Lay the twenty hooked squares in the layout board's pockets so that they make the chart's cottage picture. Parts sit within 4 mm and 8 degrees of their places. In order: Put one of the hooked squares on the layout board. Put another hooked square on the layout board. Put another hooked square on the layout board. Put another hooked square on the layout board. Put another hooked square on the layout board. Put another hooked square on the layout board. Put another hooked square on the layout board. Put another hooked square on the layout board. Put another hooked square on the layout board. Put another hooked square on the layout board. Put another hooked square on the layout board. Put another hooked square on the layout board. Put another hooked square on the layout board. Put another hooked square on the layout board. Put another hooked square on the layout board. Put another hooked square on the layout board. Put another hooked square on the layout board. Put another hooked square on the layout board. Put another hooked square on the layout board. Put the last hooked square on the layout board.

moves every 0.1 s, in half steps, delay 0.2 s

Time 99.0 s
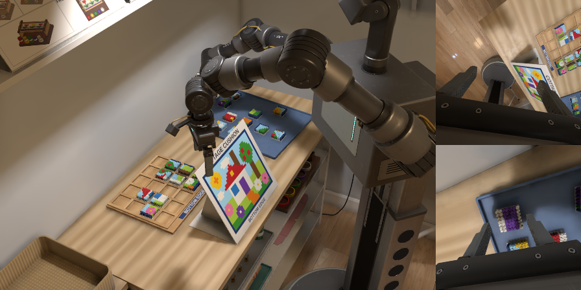C537 R478817719486598511562500578065e535710695 L486723524500600500472500596110e545629497

R501528498
R500522500
R500514500500500500460
R500506500500500500460
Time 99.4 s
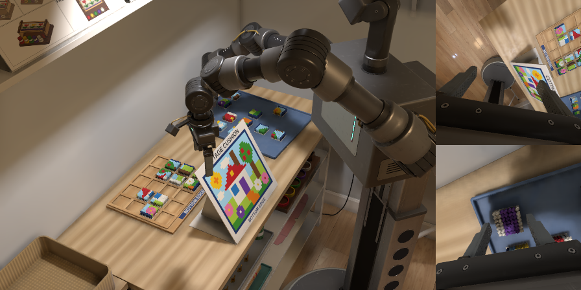C537 R479822719486598511563500578065e533714693 L486723524500600500472500596110e545629497

R501502498500500500460
R500500500501500498460
R500498500500500500490
R500492500500500500490
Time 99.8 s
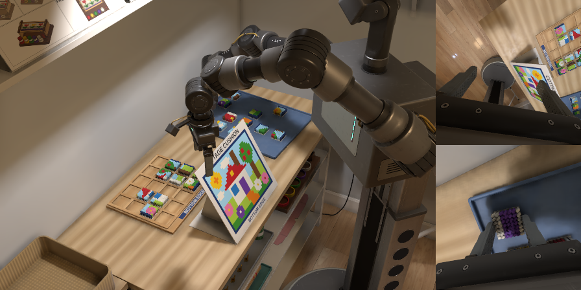C537 R478824719486598511563500578049e532716692 L486723524500600500472500596110e545629497

R502484501500500500490
R500468500
R500456494
R494456479
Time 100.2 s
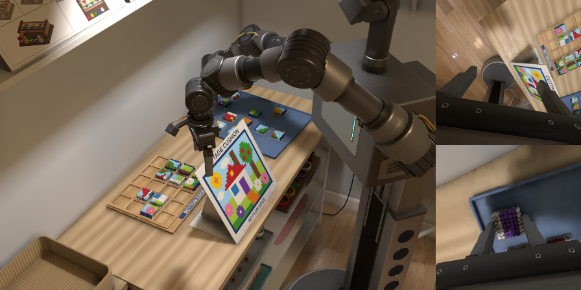C537 R478823720487598511563500578049e533715693 L486723524500600500472500596110e545629497

R491466458500498500500
R482476432500496500500
R476482411e490484497
R467486388500496500500
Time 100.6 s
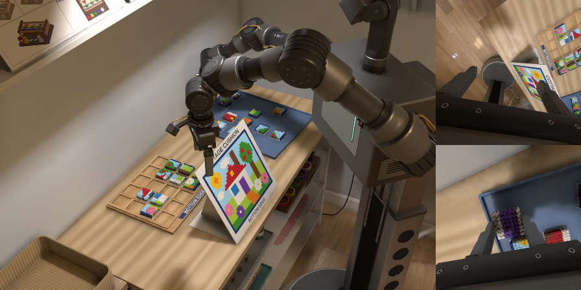C537 R478815716486598511563500578049e535709696 L486723524500600500472500596110e545629497

R465488372500494500500
R464490364498494499500
R463492365498494499500
R461494364500494500500
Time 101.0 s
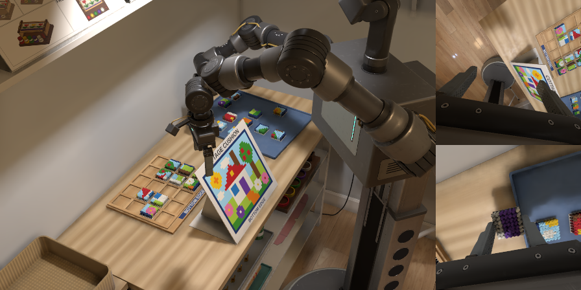C537 R472812696486598511560500580049e532708694 L486723524500600500472500596110e545629497

R463498365500494500500
R464498364500494500500
R464500364500494500500
R464500364500494500500
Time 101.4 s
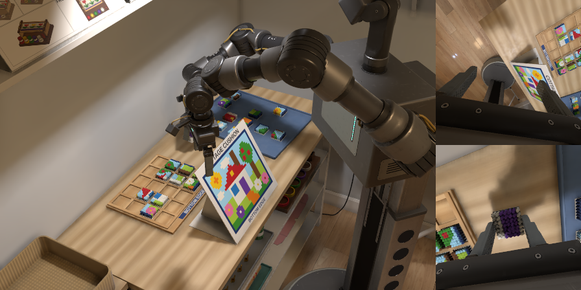C537 R465811670485598510557500582049e522712686 L486723524500600500472500596110e545629497

R463502365500494500500e433520416
R463502365500494500500
R462504367500494500500
R465506372500496500500
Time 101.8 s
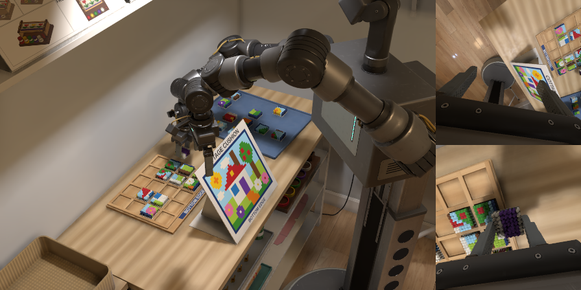C537 R458811644485598509554500584049e510717673 L486723524500600500472500596110e545629497

R468508378500496500500
R474508396502496501500
R478512415502496501500
R484514439
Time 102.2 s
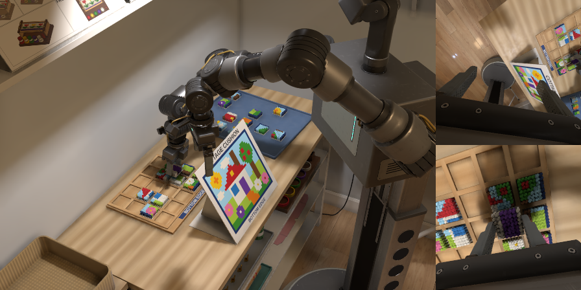C537 R451812618485599509551500586049e499721653 L486723524500600500472500596110e545629497

R488514458500498500500
R494510479
hold
R500500500
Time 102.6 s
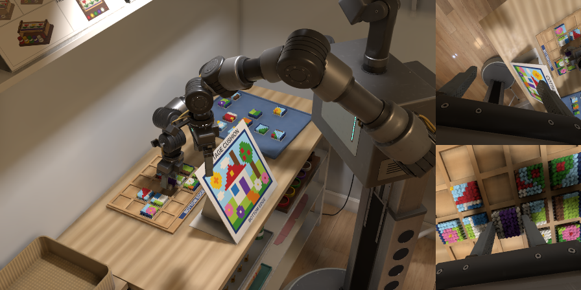C537 R447815605485598509549499587049e495724640 L486723524500600500472500596110e545629497

hold
hold
R501514498
R501526498497500500500
R501532498
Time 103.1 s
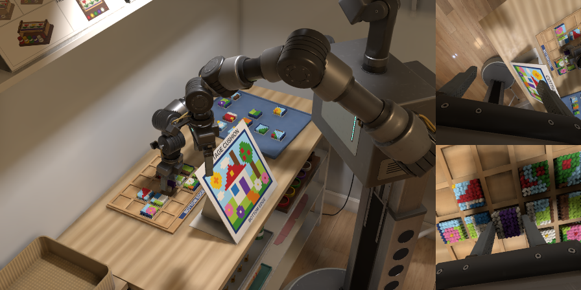C537 R447816604485598509549500587049e495724639 L486723524500600500472500596110e545629497

R500524500
R501516498
R500512500502500501510
R500506500502500501504
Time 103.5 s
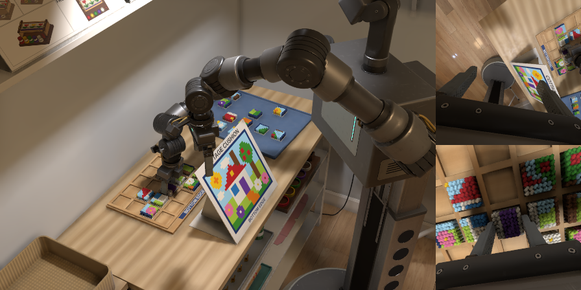C537 R447821604485599508549501587049e496727638 L486723524500600500472500596110e545629497

hold
hold
hold
R500494500
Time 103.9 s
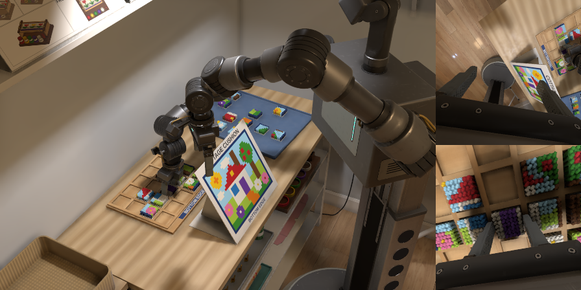C537 R447822604484598508549500587053e496727637 L486723524500600500472500596110e545629497

R501484498
R501466498
R503456503
R513458519498494499500
R527470539500488497512
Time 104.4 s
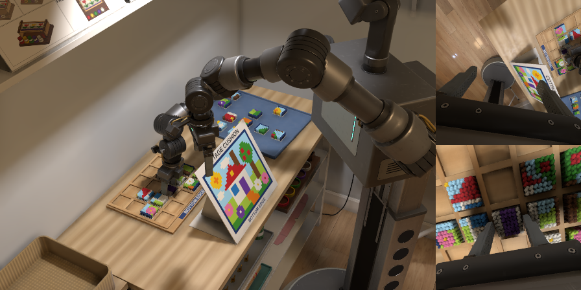C537 R447820604484598508549500587053e496726639 L486723524500600500472500596110e545629497

R546482563501478496500
R558488579500472497500
R573492599498468496500
R581492612498464496500
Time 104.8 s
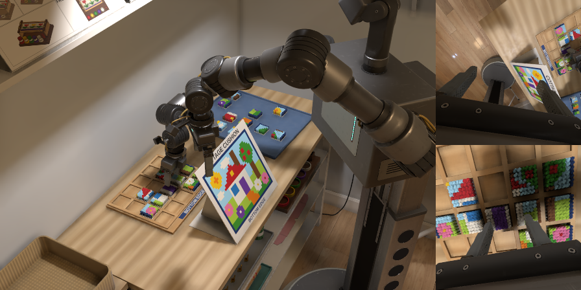C537 R451813610485599507542500591065e498722649 L486723524500600500472500596110e545629497

R586492618498462496500
R587494620500460497500
R585496616500460497500
R584496617500460497500
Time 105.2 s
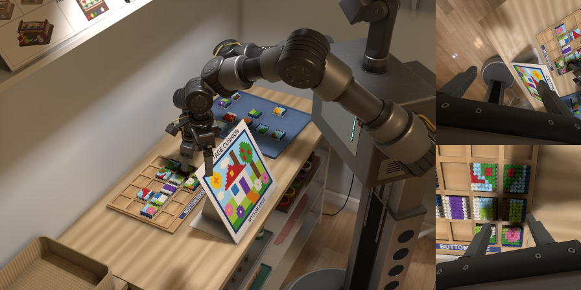C537 R466811631485599503520500598065e510718673 L486723524500600500472500596110e545629497

R584498617498460496500
R586498618498460499500
R588500618498460499500
R587500620497460500500
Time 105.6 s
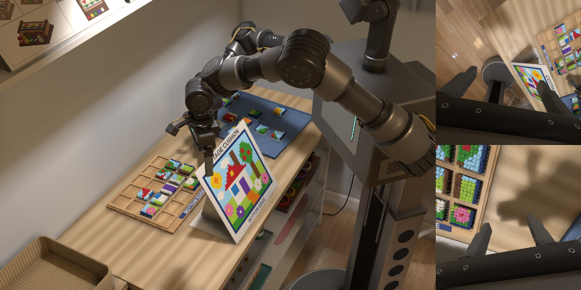C537 R483811654487599499493500600065e528709692 L486723524500600500472500596110e545629497

R584500617497462500500
R586502618499460502500
R584502617499460502500
R584504617499460502500
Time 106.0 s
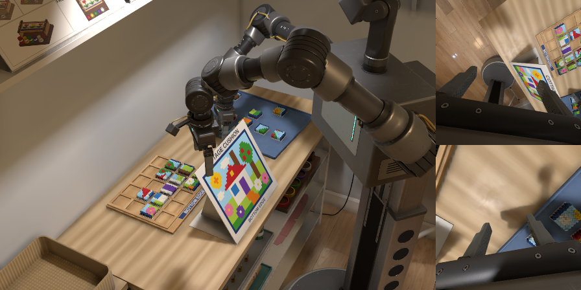C537 R499811677488599495467501594065e546698703 L486723524500600500472500596110e545629497

R586506618499462502500e545466515
R586508618499460502500
R582508613497462503500
R576510605497464503500
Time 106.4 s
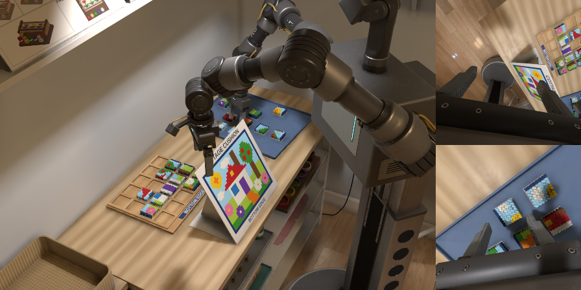C537 R516812699489599491443501582065e556689706 L486723524500600500472500596110e545629497

R566512591500470503500
R552514574500474503500
R539516552499482502500
R525516535499488502500
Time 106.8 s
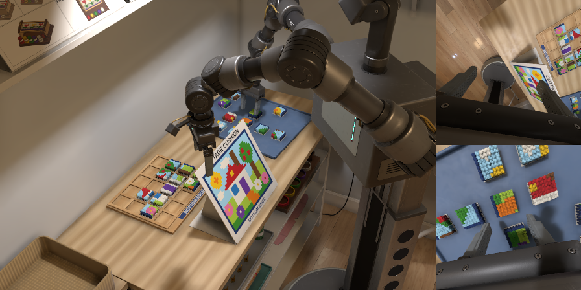C537 R531814720490599487425501566065e559688707 L486723524500600500472500596110e545629497

R514510517
hold
R500500500
hold
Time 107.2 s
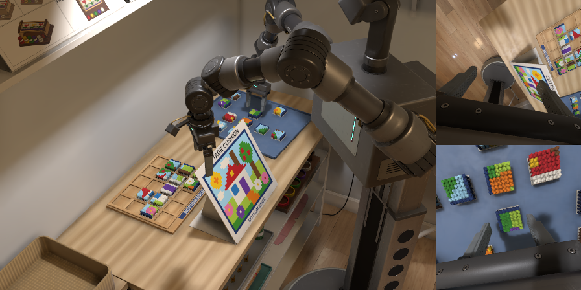C537 R536817728490598485419501559065e557692707 L486723524500600500472500596110e545629497

hold
R499514502
R499528502
R500534500
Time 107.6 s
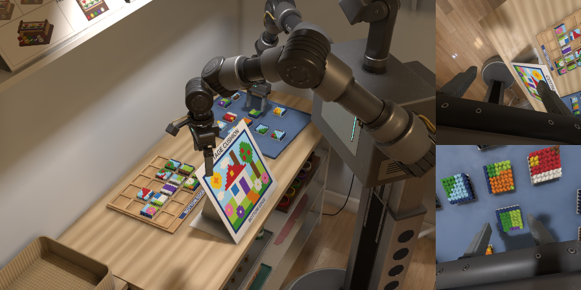C537 R536817728490598485419500559065e557693706 L486723524500600500472500596110e545629497

R500530500
R500522500
R500514500502500501460
R500506500502500501460
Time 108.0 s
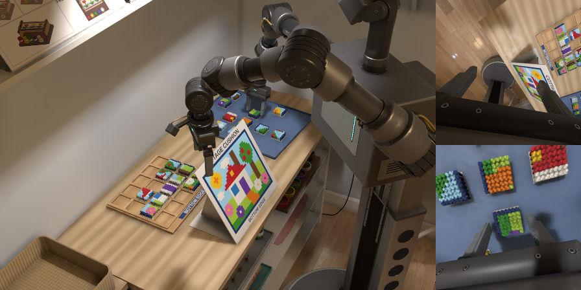C537 R536823728490598485419501559065e554698705 L486723524500600500472500596110e545629497

R500502500500500500460
R500500500500500500460
R501498498500500500490
R501492498500500500490
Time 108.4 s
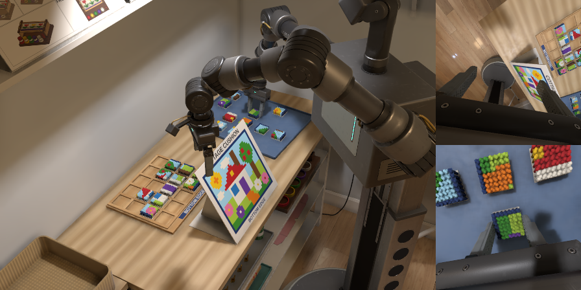C537 R536824729490598486419500559049e553700705 L486723524500600500472500596110e545629497

R500484500500500500490
R500468500
R498456496
R487458481
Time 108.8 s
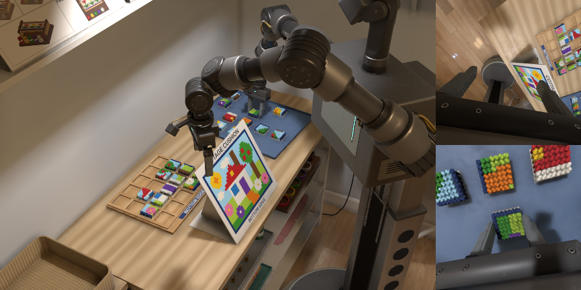C537 R536823729490598486419500559049e554699705 L486723524500600500472500596110e545629497

R473468461
R454478437500498500500
R441484418
R429488399
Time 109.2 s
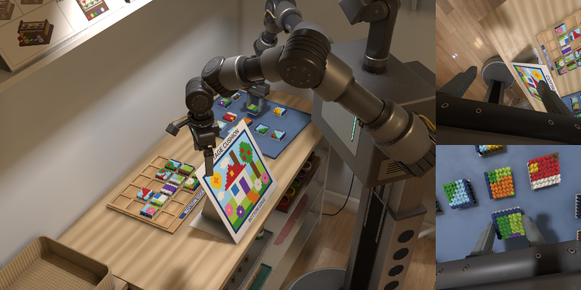C537 R534816725489598486419500559049e558691707 L486723524500600500472500596110e545629497

R422490385498496499500
R417490376
R417492373500496500500
R420494376
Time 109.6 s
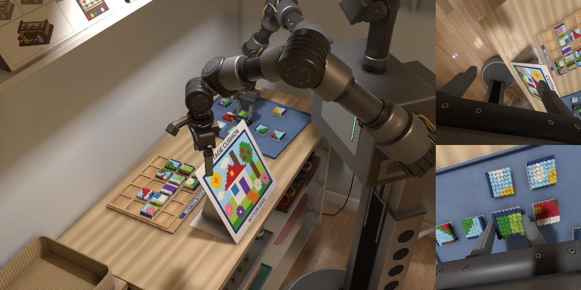C537 R521813707490598486418500558049e557689707 L486723524500600500472500596110e545629497

R420496376500498500500
R421496374498496499500
R419496373
R422496373500496500500e423550460
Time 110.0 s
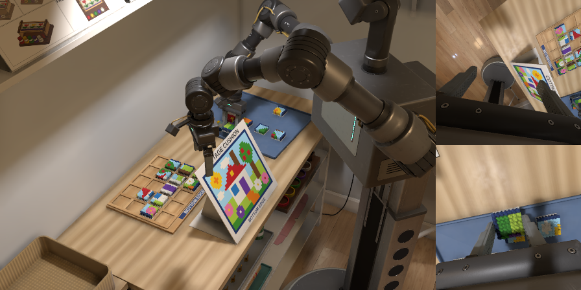C537 R505812683490598486417500556049e550695704 L486723524500600500472500596110e545629497

R424498371e417546452
R424498371
R426500371501498498500
R426500371500496500500
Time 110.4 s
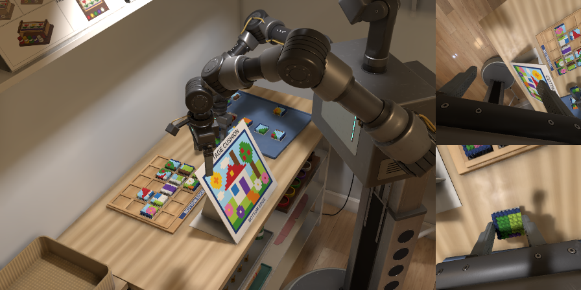C537 R490811658490598485416500554049e536705697 L486723524500600500472500596110e545629497

R428500372
R429502371502498501500
R428500369502498501500
R431502369500496500500
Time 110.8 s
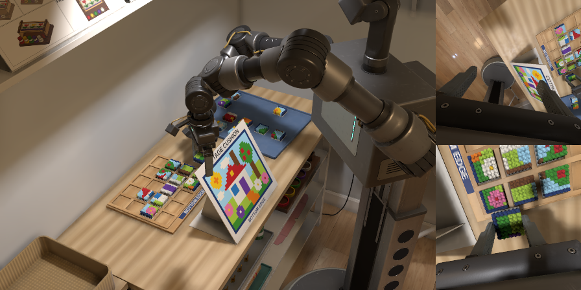C537 R476811634491598485415500553049e519714683 L486723524500600500472500596110e545629497

R432502368
R433504366500498500500
R437504367502498501500
R441506373
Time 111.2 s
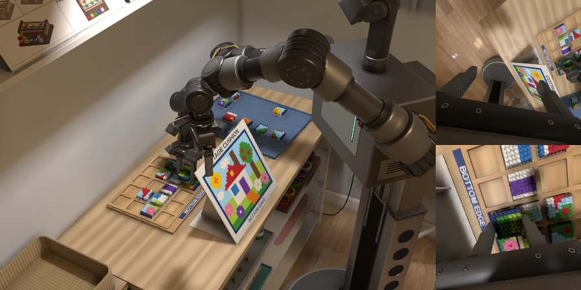C537 R462812608492598485414501551049e504720662 L486723524500600500472500596110e545629497

R446508379500496503500
R455508396
R465510412
R477510435
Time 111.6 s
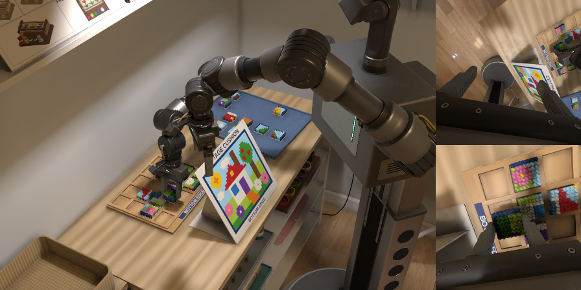C537 R450813583492599485413500550049e494722636 L486723524500600500472500596110e545629497

R491512455
R497508476
hold
hold
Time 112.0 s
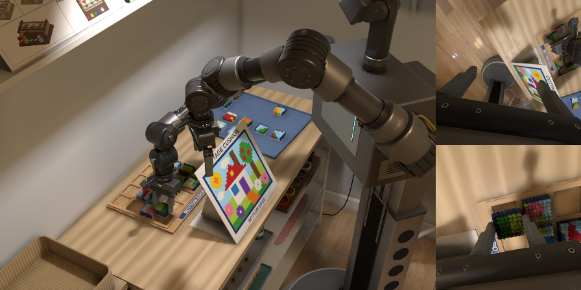C537 R445815569491598485413500549049e492723619 L486723524500600500472500596110e545629497

hold
hold
R503514500
R502528501
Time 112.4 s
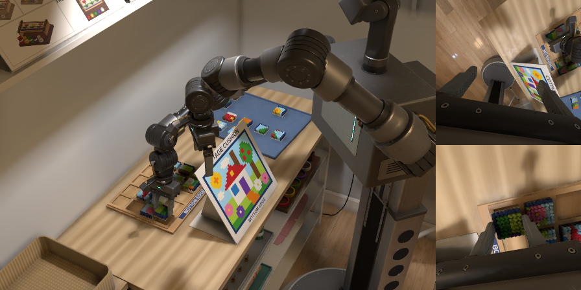C537 R445816568491598485413500549049e492724618 L486723524500600500472500596110e545629497

R502534501
R498524499500498500500
R500518500
R500512500500500500510
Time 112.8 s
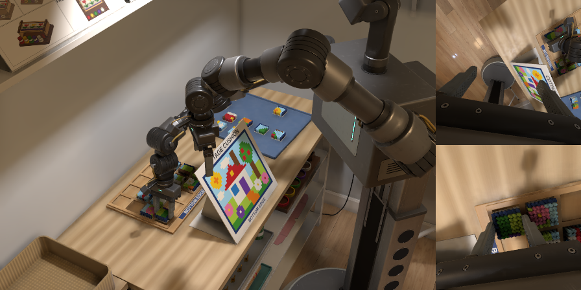C537 R445820568491598485413500549049e492726616 L486723524500600500472500596110e545629497

R500506500500502500504
R501502498
hold
hold
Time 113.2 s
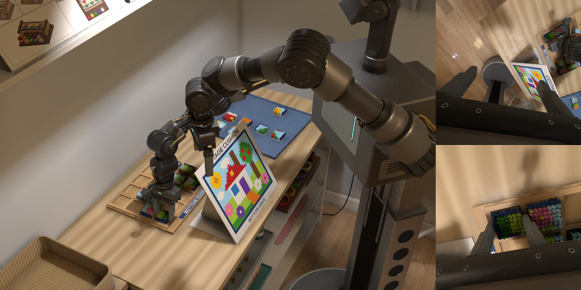C537 R445822568492598485413500549057e493727614 L486723524500600500472500596110e545629497

hold
hold
R500492500
R500484500
R500468500
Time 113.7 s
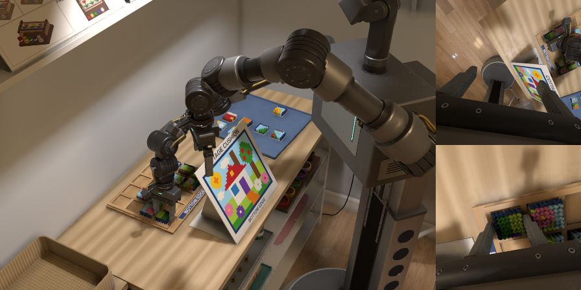C537 R445822568492598485413500549053e493727615 L486723524500600500472500596110e545629497

R502458504
R507458522
R513470546499500502512
R523482575
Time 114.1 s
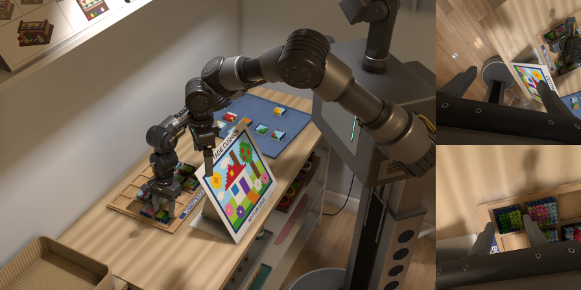C537 R445816569492598485413500549053e492725617 L486723524500600500472500596110e545629497

R529488596
R537490616497502500500
R542490629
R546492637496502502500
